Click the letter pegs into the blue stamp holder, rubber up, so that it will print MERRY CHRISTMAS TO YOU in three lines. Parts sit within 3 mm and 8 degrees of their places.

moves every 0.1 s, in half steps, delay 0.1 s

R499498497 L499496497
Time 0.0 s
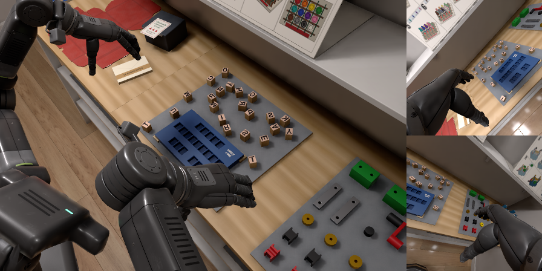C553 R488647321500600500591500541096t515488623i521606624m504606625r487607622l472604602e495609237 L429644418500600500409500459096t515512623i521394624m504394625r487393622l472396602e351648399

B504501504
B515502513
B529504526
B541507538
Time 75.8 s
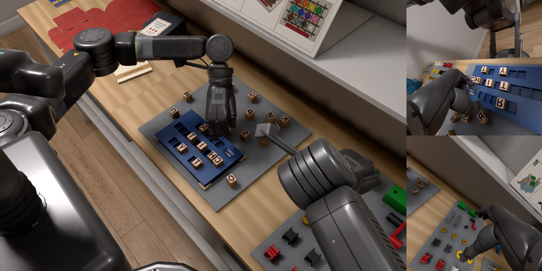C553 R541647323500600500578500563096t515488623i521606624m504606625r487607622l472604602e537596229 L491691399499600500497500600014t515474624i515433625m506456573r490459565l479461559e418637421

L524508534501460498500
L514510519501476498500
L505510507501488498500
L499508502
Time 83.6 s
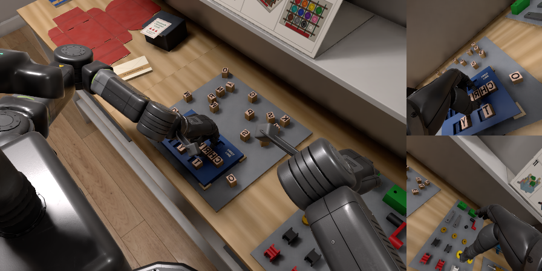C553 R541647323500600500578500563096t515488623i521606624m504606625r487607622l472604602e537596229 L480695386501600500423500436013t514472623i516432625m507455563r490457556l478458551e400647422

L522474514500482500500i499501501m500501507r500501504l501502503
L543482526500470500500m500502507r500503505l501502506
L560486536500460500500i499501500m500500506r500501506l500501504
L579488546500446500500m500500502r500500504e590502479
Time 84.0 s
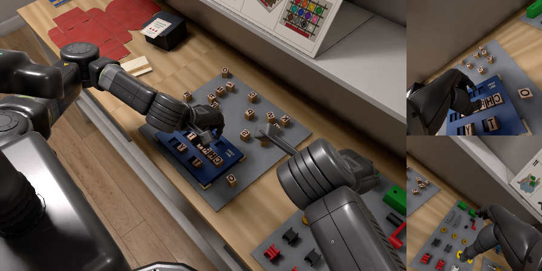C553 R541647323500600500578500563096t515488623i521606624m504606625r487607622l472604602e537596229 L488691391501600499437500422013t515473624i515433626m507457570r490460561l478460556e410647421

L590492552500438500500m500500502r500500504l500500502e601500471
L597494556500434500500m499500502r500500502e606500461
L594498557502434501500r500500502e607500452
L594500557503434499500m500500502l501500501e607496443
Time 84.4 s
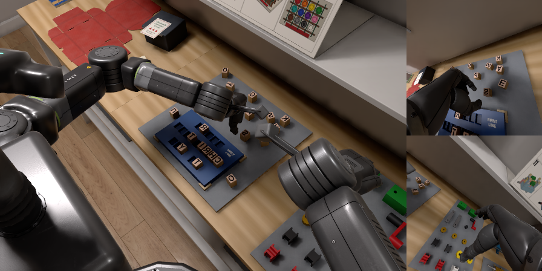C553 R541647323500600500578500563096t515488623i521606624m504606625r487607622l472604602e537596229 L507690403500600499477499403013t515473624i515433625m506457572r490460565l478460558e430647414

L589504554503436499500r500500501l501500501e604492437
L577504547503446499500
L561506539503456499500m500499501l500500501
L540508527503470499500
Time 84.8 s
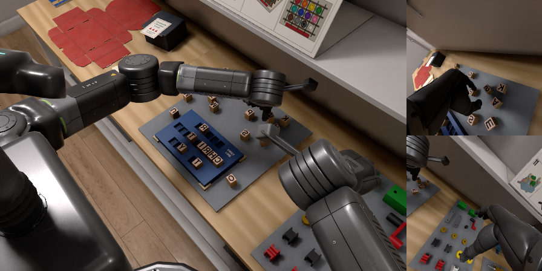C553 R541647323500600500578500563096t515488623i521606624m504606625r487607622l472604602e537596229 L524692412499600500515500401013t515473624i515433625m507457574r490460566l479460559e449645401

L523510517501482498500
L509508509501492498500
L500506504
hold
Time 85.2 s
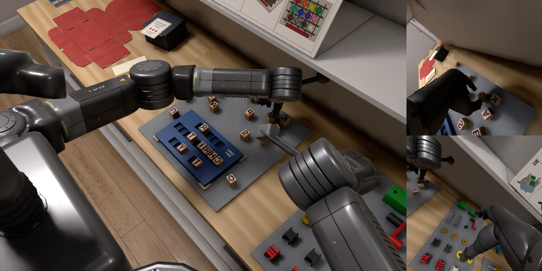C553 R541647323500600500578500563096t515488623i521606624m504606625r487607622l472604602e537596229 L527694415500600500524500403014t515473624i515433625m507456574r490460566l478461559e454644397

hold
hold
L497514501
L498528503
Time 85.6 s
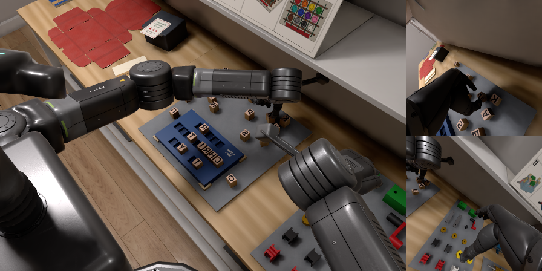C553 R541647323500600500578500563096t515488623i521606624m504606625r487607622l472604602e537596229 L527695415500600500524500403014t515473624i515433625m507456574r490460566l478461559e454645397

L499530502
L497522501t500499500i500503500
Lt500496500i500505500
L497502501
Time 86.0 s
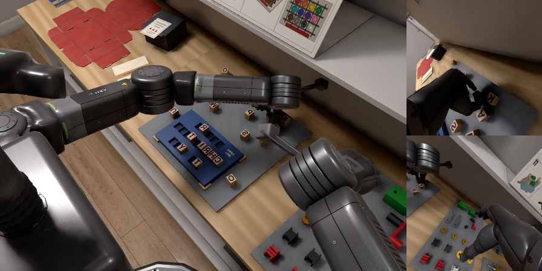C553 R541647323500600500578500563096t515488623i521606624m504606625r487607622l472604602e537596229 L527700415500600500524500403011t515472624i515435625m507456574r490460566l478461559e454647396

Li501505500
Lt500499500i500502499
Lt501495499i501506498m500500498r500500499l500500499
L498496499t501492498i501508497m500500497r500500497l501500497
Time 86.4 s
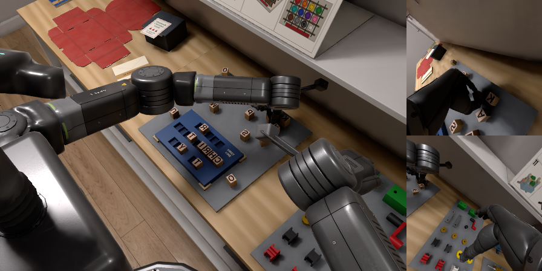C553 R541647323500600500578500563096t515488623i521606624m504606625r487607622l472604602e537596229 L527700415500600500524500403009t515471624i515437625m507456574r490460566l478461559e454647395

L498478499
L496458500m500500497r500500497
L489448499501504498500m500500497r500500497l501500498
L479454493500512500500m500500497l500500498
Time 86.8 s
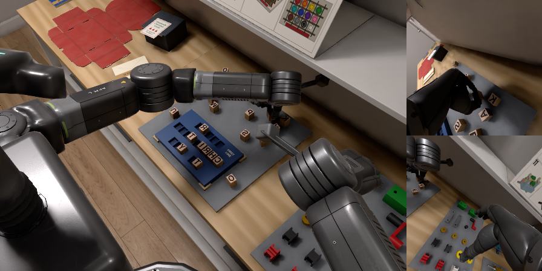C553 R541647323500600500578500563096t515488623i521606624m504606625r487607622l472604602e537596229 L527694415500600500523500403008t515471624i516438625m507456570r490460562l479460556e453645397

L456464485500526500500m500500497r500500497l500500498e450492552
L432472478500540500500m500500497r500500497l500500498
L406480471500554500500
L394488464497562501500m500500497r500499497l500499498
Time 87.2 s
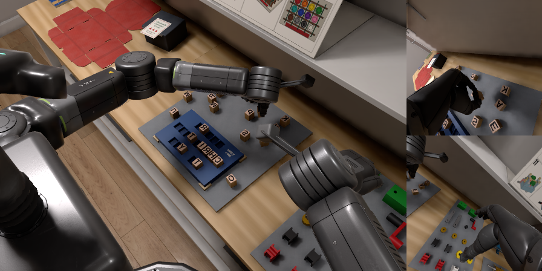C553 R541647323500600500578500563096t515488623i521606624m504606625r487607622l472604602e537596229 L515688410501600501497501400008t515471624i516438625m507456567r490460559l479460554e438645410

L385494459499568502500e373500564
L385498456499568502500m500500497l500499498e369492555
L385502456499568502500e366490544
L388506458497568501500t501492498m500499498r499499499l500499499e361490532
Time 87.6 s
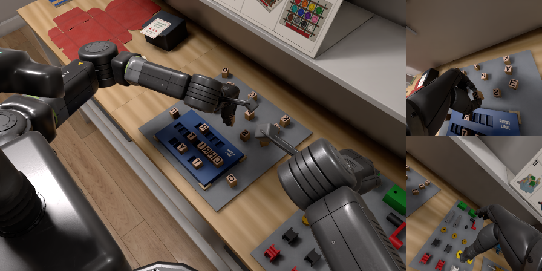C553 R541647323500600500578500563096t515488623i521606624m504606625r487607622l472604602e537596229 L492687402500600501453501412008t515471624i516438625m507456564r490459557l478459551e412644421

L401506463497560501500e375486520
L419506469499548502500e396484511
L444504478499534502500r500498499
L467502486499522502500
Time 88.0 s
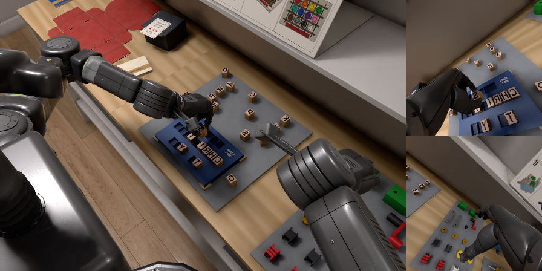C553 R541647323500600500578500563096t515488623i521606624m504606625r487607622l472604602e537596229 L476689396500600501425501433009t516470624i515438625m507455563r490458556l478458551e391642424

L485504494
L495506497
L499506502498500499500
L499504502
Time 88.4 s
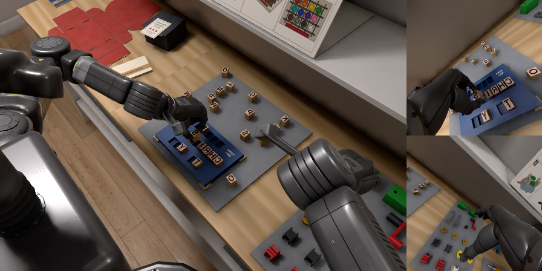C553 R541647323500600500578500563096t515488623i521606624m504606625r487607622l472604602e537596229 L474690395500600500423500437009t516470624i515438625m507455563r490457556l478458551e388642424

hold
hold
hold
L499512497502500501500
L499524497501498503500
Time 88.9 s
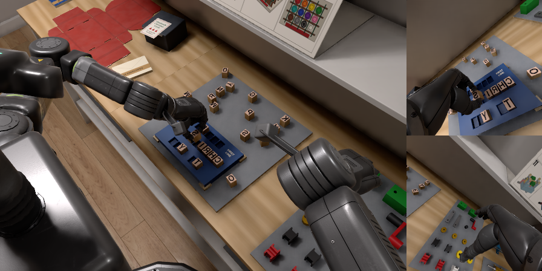C553 R541647323500600500578500563096t515488623i521606624m504606625r487607622l472604602e537596229 L474691395500600500423500437009t516470624i515438625m507455563r490457556l478458551e388642423

L499528497501498503500
L499522497
L499514497
L498510499
